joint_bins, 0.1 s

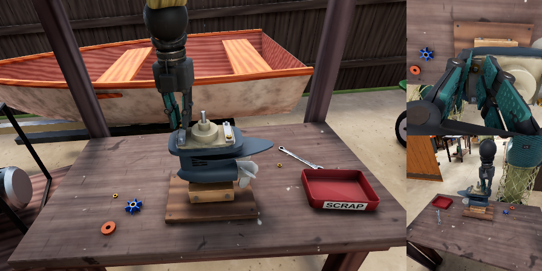R joints 136 11 17 108 -34 -35 36, 715 -154 267, 0 1 -100, -3 -100 -1, 19. Torso joints 703. Base. Camera 236 -330 553, 80 20 -56, 20 -98 -7

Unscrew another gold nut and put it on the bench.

129 121 122 127 146 130 155 43 128 128 128 128
